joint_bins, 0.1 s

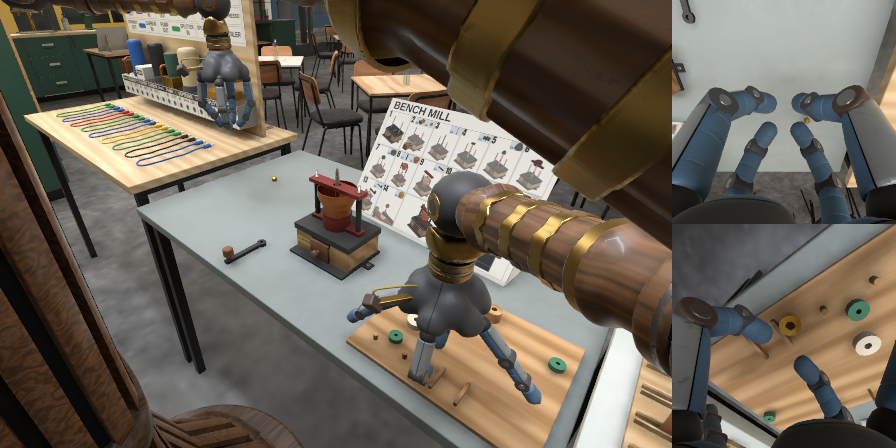R joints 96 71 -135 134 43 -75 42, 331 -362 844, 0 0 -100, 98 18 0, 39, tips 0 -29 163, 146 0 158, 0 30 163, -146 0 158. L joints 81 82 -101 127 77 -87 3, 501 390 1049, 0 0 -100, -71 71 0, 31, tips 0 25 179, 25 0 179, 0 -25 179, -25 0 178. Torso joints 460. Base. Camera -72 -517 1343, 64 57 -52, 67 -74 0

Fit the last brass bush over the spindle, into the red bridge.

127 125 126 126 125 128 129 52 128 128 128 128 128 128 128 128 128 128 128 128 128 128 128 128 128 128 128 40 128 128 128 128 128 128 128 128 128 128 128 128 128 128 128 128
